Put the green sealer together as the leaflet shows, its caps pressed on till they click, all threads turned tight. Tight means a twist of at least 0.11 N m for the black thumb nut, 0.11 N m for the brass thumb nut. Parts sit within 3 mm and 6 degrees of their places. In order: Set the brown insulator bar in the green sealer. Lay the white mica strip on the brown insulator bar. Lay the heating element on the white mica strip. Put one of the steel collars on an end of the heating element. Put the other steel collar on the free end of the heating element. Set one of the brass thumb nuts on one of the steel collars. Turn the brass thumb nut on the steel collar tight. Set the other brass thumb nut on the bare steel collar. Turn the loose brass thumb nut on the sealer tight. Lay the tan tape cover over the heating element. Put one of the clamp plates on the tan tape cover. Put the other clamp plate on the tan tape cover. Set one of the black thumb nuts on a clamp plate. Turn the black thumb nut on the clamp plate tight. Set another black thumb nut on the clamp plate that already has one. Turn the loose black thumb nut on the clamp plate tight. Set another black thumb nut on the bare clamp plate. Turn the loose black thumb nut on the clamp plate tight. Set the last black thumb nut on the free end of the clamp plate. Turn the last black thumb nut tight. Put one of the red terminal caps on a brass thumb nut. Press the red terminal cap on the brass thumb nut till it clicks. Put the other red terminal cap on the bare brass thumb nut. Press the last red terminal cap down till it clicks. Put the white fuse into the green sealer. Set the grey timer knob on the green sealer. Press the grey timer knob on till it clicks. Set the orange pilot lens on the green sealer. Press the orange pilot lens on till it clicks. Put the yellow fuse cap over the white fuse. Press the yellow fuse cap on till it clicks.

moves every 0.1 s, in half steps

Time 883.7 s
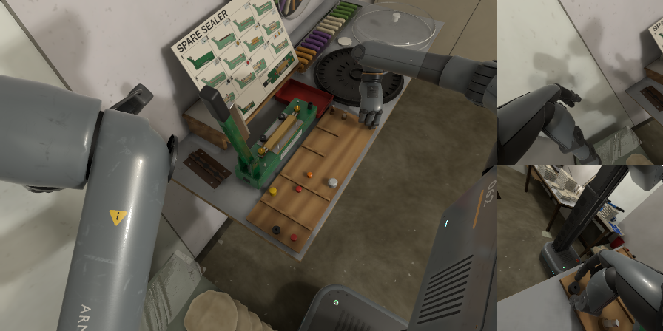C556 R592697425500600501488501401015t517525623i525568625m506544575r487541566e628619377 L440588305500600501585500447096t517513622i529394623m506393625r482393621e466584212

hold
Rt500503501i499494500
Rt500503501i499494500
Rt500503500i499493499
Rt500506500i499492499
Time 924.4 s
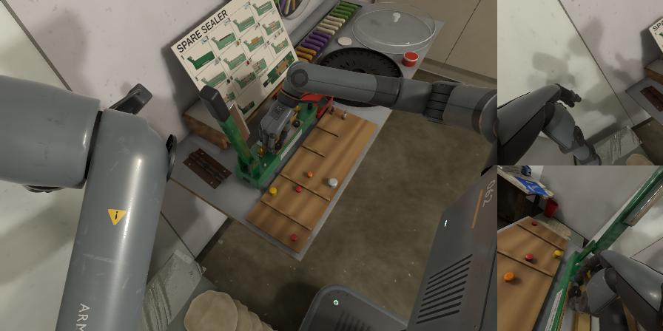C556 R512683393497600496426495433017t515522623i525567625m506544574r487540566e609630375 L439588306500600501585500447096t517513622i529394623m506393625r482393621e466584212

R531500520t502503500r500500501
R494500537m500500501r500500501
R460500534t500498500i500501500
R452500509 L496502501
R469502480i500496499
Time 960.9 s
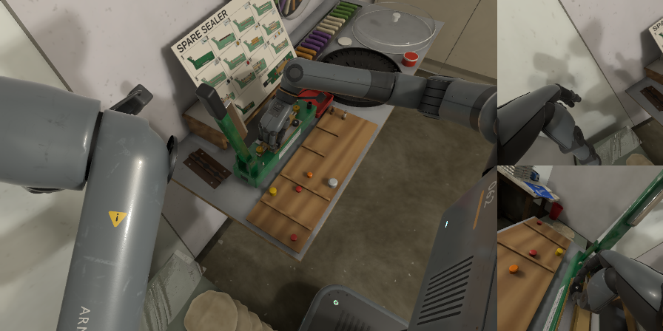C556 R511683396497600495428495431005t514532622i525561624m506544570r487541562e605628377 L440588305500600501585501447096t517513622i529394623m506393625r482393621e466584212

R501502501500538500500t506515496i499483494m500500497r500500497
R500502503500538500500t507512497i499485495m500500497
R500502503501538501500t508510498i499487496m500500497r500501497e538502490
R503502503501536501500t508508498i499490496m500500497
R503502503500522500500t508505499i499493498r500501498
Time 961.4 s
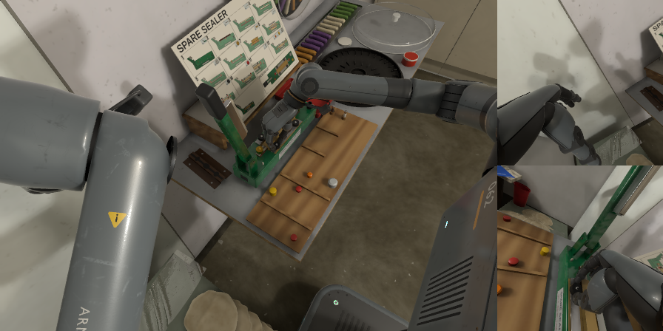C556 R512683396496600497409495459005t513531622i525561625m506544565r487542558e615629375 L439588305500600501585500447096t517513622i529394623m506393625r482393621e466584212

Rt508503500i499495498m500501498r500501499
Rt507502500m500501500
Rt507503500
Rt507505499i499492498
Rt507509498i499489497
Rt507511497i499487496m500500499
Rt507510498i499488496
Rt504506499i499492498
Rt501502500i500498500m500500501
Rt500499500i500501500m500500501
Rt500498500i500501500
R501502499t501497500i500502500
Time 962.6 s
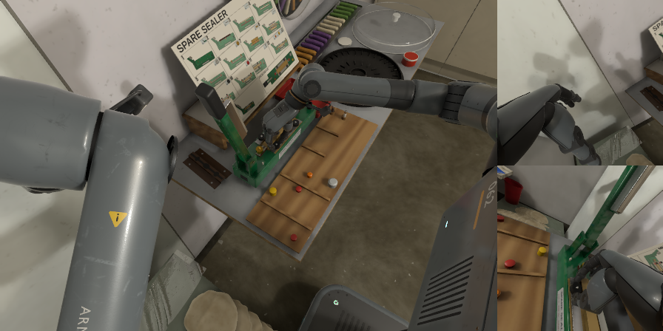C556 R512683397496600497408495462008t514530623i525564625m506545565r486542557e616629374 L440588305500600501585501447096t517513622i529394623m506393625r482393621e466584212

R501496490t501496500i500502499
R503490475
R504490453i500501500
R504496434t501500500i500502500m500499504r500499503
R508504415500496500500m500500506r500499505
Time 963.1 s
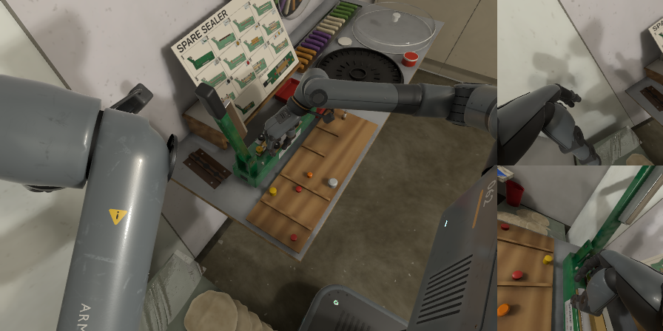C556 R513682387496600497407495463013t515526623i525566625m506545565r487542558e620630372 L440588305500600501585500447096t517513622i529394623m506393625r482393621e466584212

R508510404500494500500t501500501i500501500m500500506r500499505
R508514401500494500500m500500506r500499506
R508518401500492500500r500499505
R510518402501490499500m500499503
R510520400501488499500
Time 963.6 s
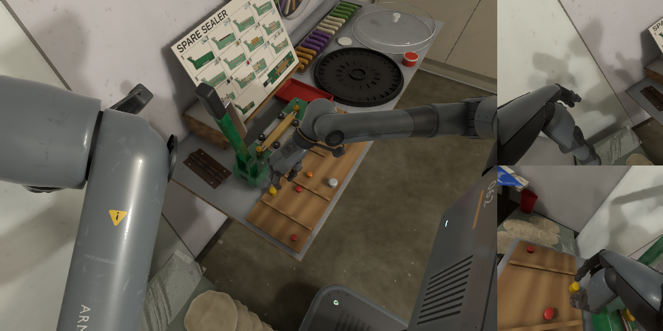C556 R515686360497600498410496456013t516526624i525567625m506544574r487540566e625634366 L440588305500600501585500447096t517513622i529394623m506393625r482393621e466584212

R508520401501486499500m500500501r500500501
R508520404501484499500
R508520407501484499500
R508520415501484499500
R507516431501486499500
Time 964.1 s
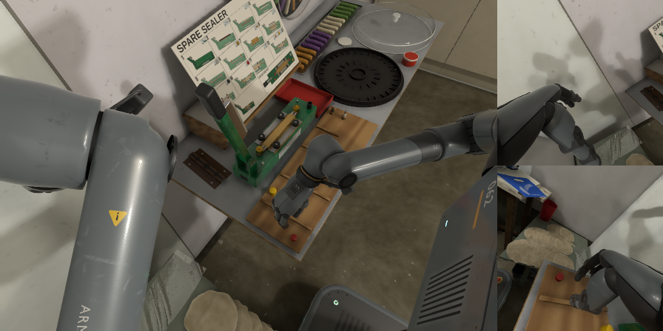C556 R517692335498600500418499443013t516526624i525567625m506544575r487540567e624640360 L440588305500600501585500447096t517513622i529394623m506393625r482393621e466584212

R506510449501488499500
R503506472
R500504489
hold
R500500500500498500500
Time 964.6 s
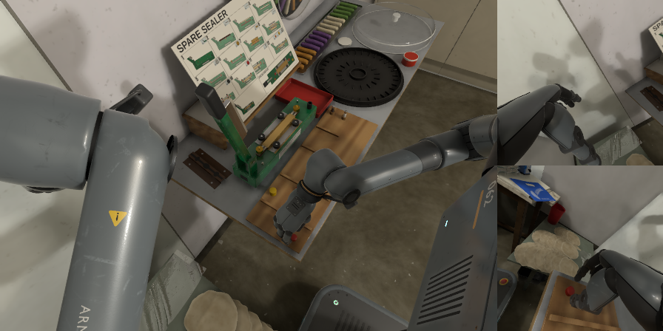C556 R518693327499600500421499439013t516526624i525567625m506544575r487540567e623642358 L440588305500600501585500447096t517513622i529394623m506393625r482393621e466584212

hold
L500500500
hold
hold
R503508500
R504516499500500497500
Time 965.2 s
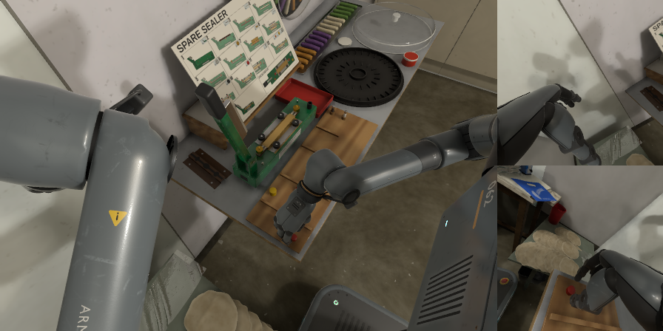C556 R518695327499600501421500438013t516526624i525567625m506544575r487540567e623641358 L439588305500600501585500447096t517513622i529394623m506393625r482393621e466584212

R501518499
R499516499
R500514500
R500510500t501503500i500498500
Rt501506500i500495500e501504493
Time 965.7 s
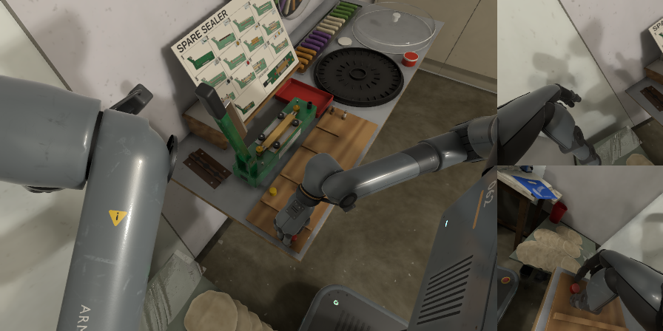C556 R518698327500600501421500438013t516526624i525566625m506544575r487540567e622642358 L440588305500600501585501447096t517513622i529394623m506393625r482393621e466584212

hold
Rt500506500i499495500
Rt501507499i500495500
Rt501508499i500495500
Rt501509499i500495500
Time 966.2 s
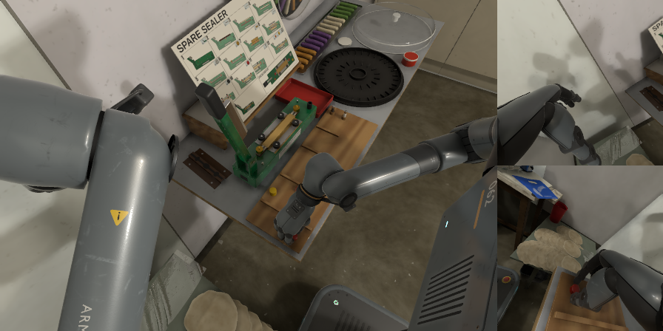C556 R518698327501600501421501438007t516528625i525559625m506544575r487540567e622642357 L440588305500600501585501447096t517513622i529394623m506393625r482393621e466584212

Rt501505499i500499500
Rt501509498i500495498m500500499r500500499
R499502499t501513496i499491496m500500497r500500497
R499494499t502516495i499489495
R500484503m500500497r500500497
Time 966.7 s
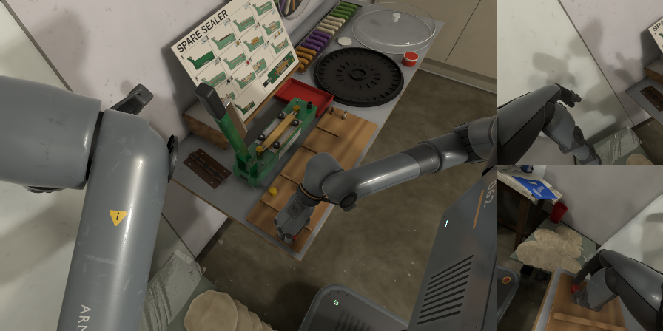C556 R518697327500600501421501438003t515532624i525559625m506544572r487540564e622642357 L439588305500600501585500447096t517513622i529394623m506393625r482393621e466584212

R506472517i499487496m500500497r500500497
R510464533i499488496m500500497r500500497
R506458559500504500500t504512497i499487496m500500497r500500497
R494454582500508500500
R485456592500512500500m500500497r500500497
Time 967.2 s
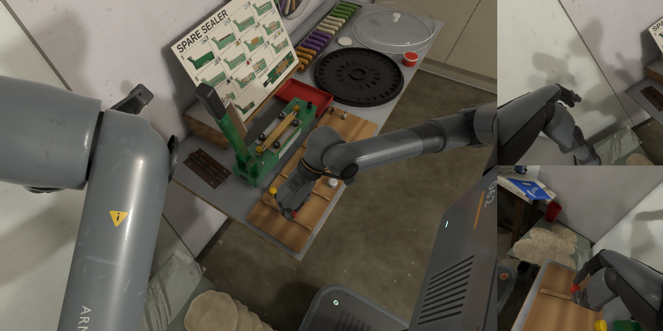C556 R518686342500600501419500442003t515532624i525559625m506544568r487540560e625636364 L440588305500600501585501447096t517513622i529394623m506393625r482393621e466584212

R479458592500516500500
R476458592500522500500
R475460591501528499500m500500497r500501498e487492513
R472464588501532499500
R472470582500534500500
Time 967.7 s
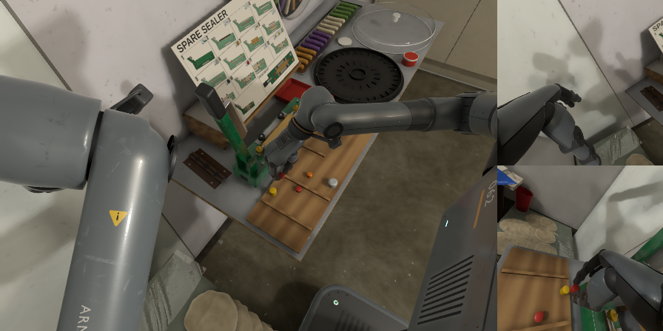C556 R512675367500600500407501464003t515532624i525559625m506544564r487541557e622632369 L440588305500600501585501447096t517513622i529394623m506393625r482393621e466584212

R472474576500536500500i499487495m500501499r500502499
R473478569500536500500
R473484564503536500500
R475488557503536500500
R475492551501534501500
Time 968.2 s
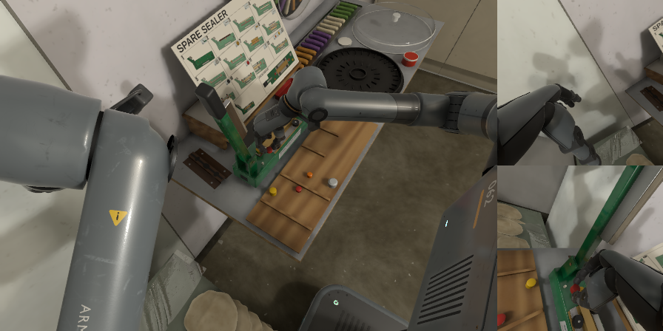C556 R504670385501600500400501497004t515531624i525559625m506545563r486543556e616633371 L440588305500600501585501447096t517513622i529394623m506393625r482393621e466584212

R473500547500532500500
R473510535501526499500
R476518521503518500500
R484514510
R494508503500502500500
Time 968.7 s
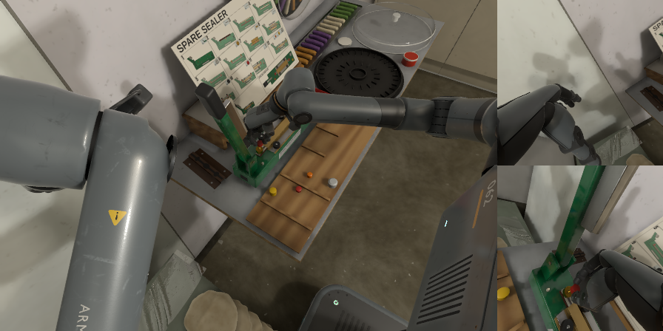C556 R499673392501600500401501514004t515531624i525559625m506545563r486543556e609636370 L439588305500600501585500447096t517513622i529394623m506393625r482393621e466584212

hold
R500502500
hold
hold
hold
hold
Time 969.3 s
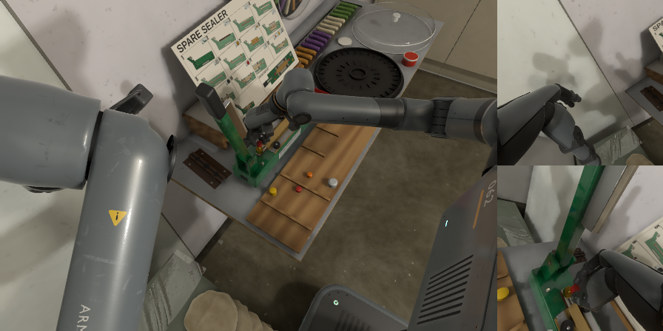C556 R498674392501600500401501515004t515531624i525559625m506545563r486543556e608636370 L439588305500600501585500447096t517513622i529394623m506393625r482393621e466584212

R500502497501500501500
R499506499
R499512499500500503500t505513497
R499514499
R500512500
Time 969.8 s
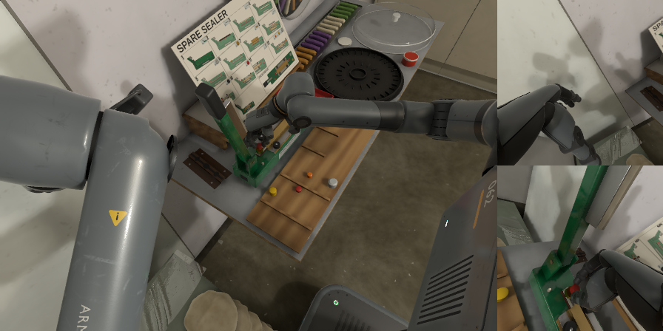C556 R498676391499600501401499515004t516531624i525559625m506545563r486543556e609637369 L439588305500600501585500447096t517513622i529394623m506393625r482393621e466584212

R500508500t503510497i499490496
Rt501503499i500497499
R501502499t499500500i500501500
Rt499499500i500501500
Rt500498500i500502500
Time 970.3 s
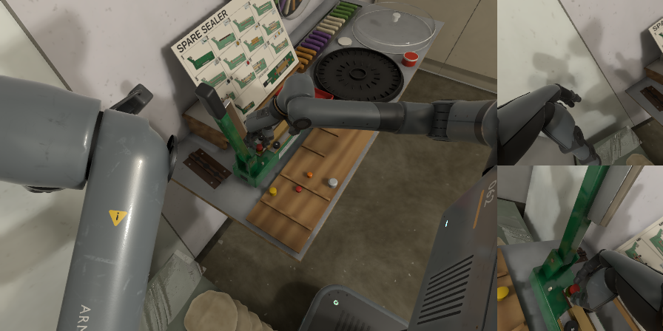C556 R498677391499600501401499515007t516529624i525561625m506545563r486543556e609637368 L440588305500600501585500447096t517513622i529394623m506393625r482393621e466584212

Rt500498500i500502500
R500500500t501495500i501506500m500500502r500499502
Ri501506500m500499506r500499505
Rt501498500m500500506r500499505
Rm500500506r500499505
